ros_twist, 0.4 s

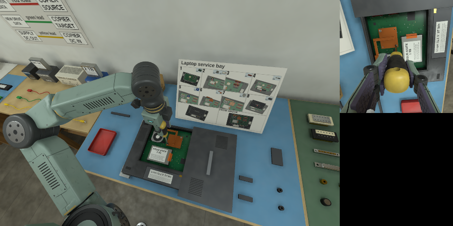R 573 -66 1060, 0 0 -100, -99 10 0, 31. Base. Camera 342 -226 1562, 50 25 -83, 28 -95 -12

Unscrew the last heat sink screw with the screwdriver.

twist: {linear: {x: 0.001, y: 0.001, z: 0.029}, angular: {x: 0.00, y: 0.00, z: -0.01}}
gripper: {position: 0.000}
cmd_vel: {linear: {x: 0.000, y: 0.000}, angular: {z: 0.000}}
